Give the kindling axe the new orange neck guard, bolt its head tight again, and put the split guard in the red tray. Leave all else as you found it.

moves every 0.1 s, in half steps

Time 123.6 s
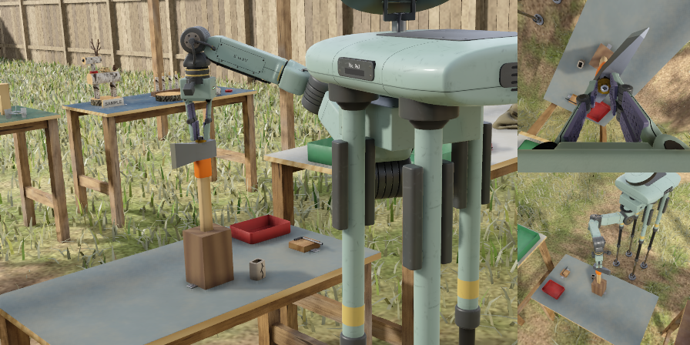C513 R458588737499600500401499516020e539562715

R501502502502384499500
R499502502500380500500
R498502501499382498500
R498502501500386500480
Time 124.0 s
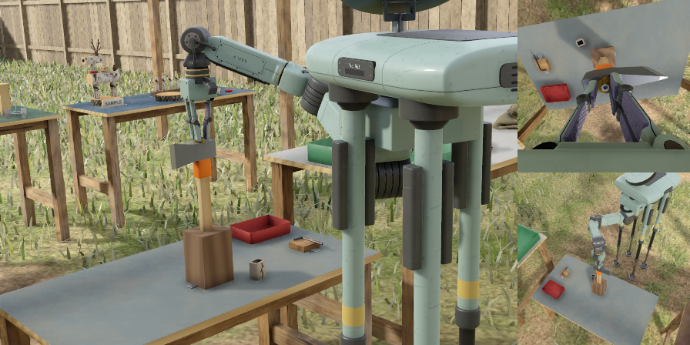C513 R458588737500600500422500438020e538563715

R498502501500414500500
R498502501500446500500
R499502498500488500500
R500502500500524500500
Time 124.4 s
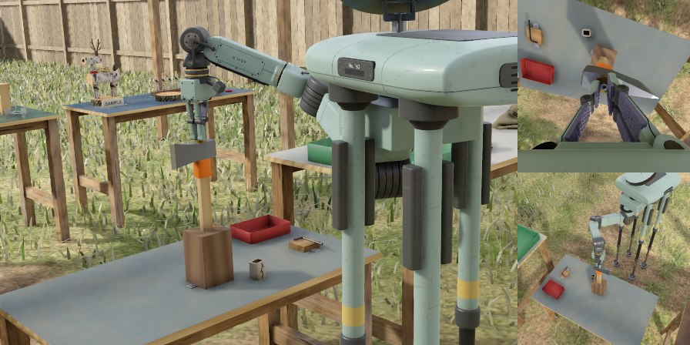C513 R458588737499600500443499418011e538564715

R501502502500566500500e509478495
R500502500500600500500
R502502499500616500500
R500500500500620500500
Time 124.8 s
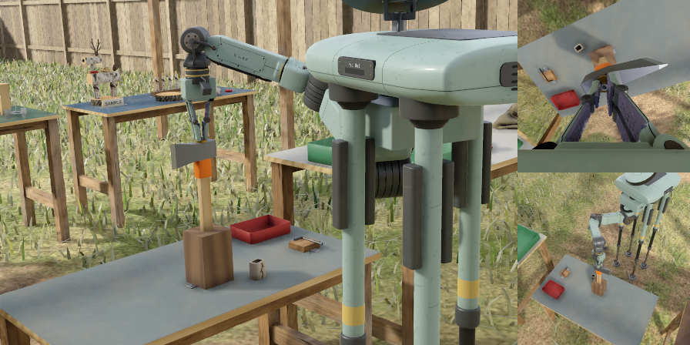C513 R458588737499600500404500473010e539560714

R500500500500616500500
R500500500500618500500
R499500498500618500500
R500500500500618500500
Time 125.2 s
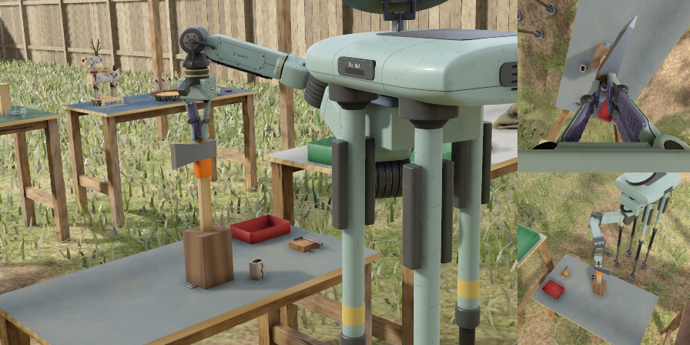C513 R458588737500600501415500553010e540557713

R500500500500620500500
R500500500501620502500
R500500500501618502500
R498500499500620500500
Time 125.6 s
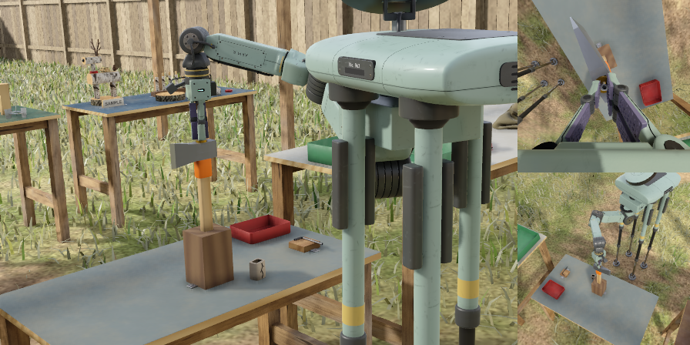C513 R458588737500600501482500598010e540554712

R498500501500620500500
R498500501500618500500
R500500500501618502500
R500500500500618500500
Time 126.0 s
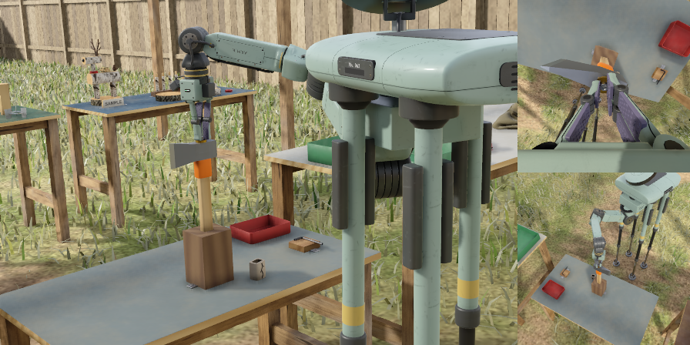C513 R458588737500600500561500579010e540551710

R500500500500618500500e499494496
R500500500500618500500e499508502
R500502500500618500500e499510504
R500502500500618500500
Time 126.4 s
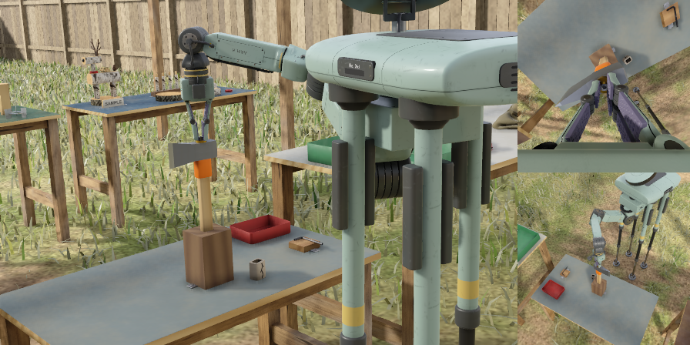C513 R457588737500600500600500509010e540551710

R500502500498620501500e500498500
R500502500498620501500e501502502
R500502500500620500500
R500502500500622500500e502504501
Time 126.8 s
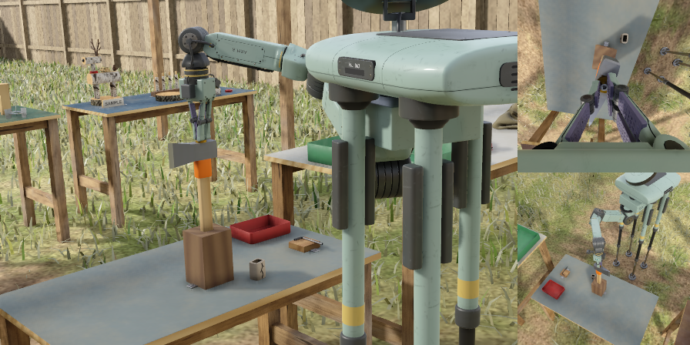C513 R457588737500600500574500433011e540550710

R500502500500622500500
R500502500499616502500e504498501
R500502500501592502500
R500502500500558500500
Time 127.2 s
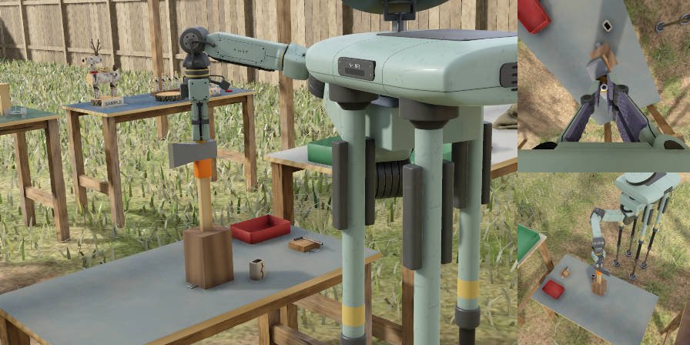C513 R458588737499600500512500401010e541550710

R500502500500528500500
R500502500500510500500
hold
hold
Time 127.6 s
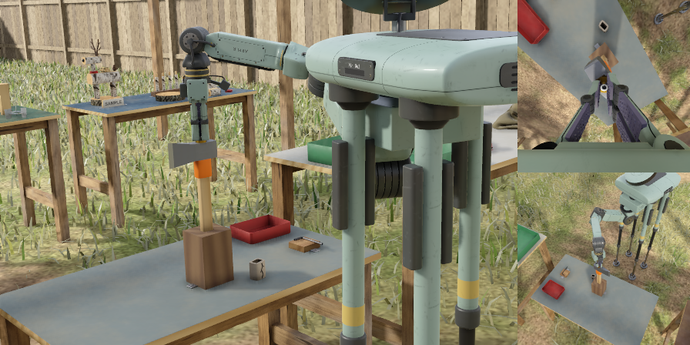C513 R458588737500600500505500400010e541549709

R500502500500500500524
hold
hold
hold
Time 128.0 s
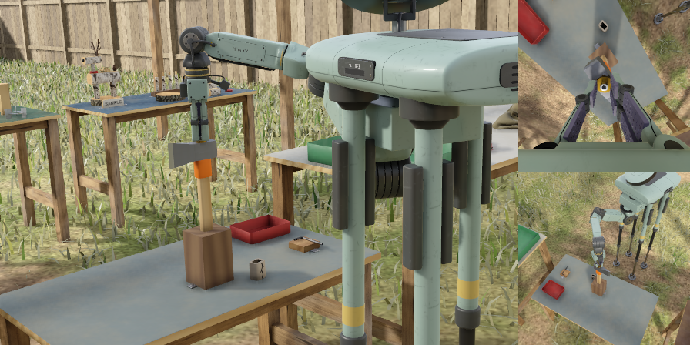C513 R458588737499600500504500400022e541549709

hold
hold
hold
hold
R500492500
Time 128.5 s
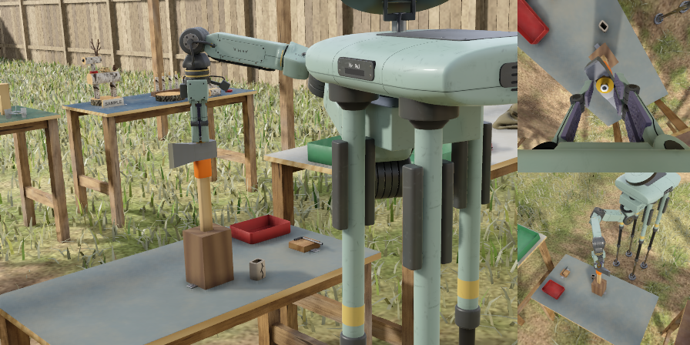C513 R458589737500600500504500400034e541549709

R500480500500498500500
R504464501500488500500
R511454503499472498500
R522466504501450498500
